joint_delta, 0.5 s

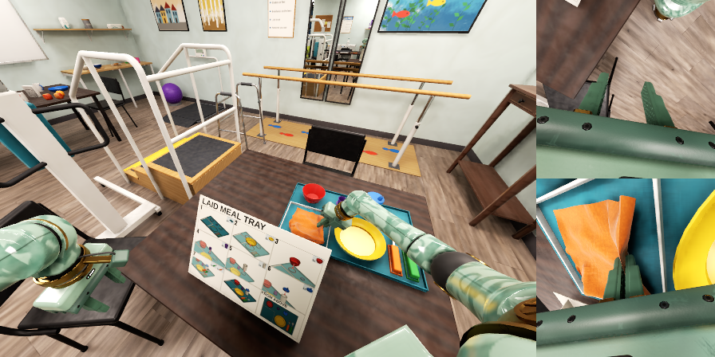R joints 24 42 -22 70 89 -73 55, 496 -382 35, 30 35 -89, -58 -67 -46, 3. L joints 54 59 -58 123 110 -119 167, 382 269 217, 1 0 -100, -94 34 -1, 46. Torso joints 376. Base. Head -18 40. Camera 134 -27 678, 73 -24 -64, -31 -95 0

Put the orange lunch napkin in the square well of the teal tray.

R483524506531508494516524 B500500500
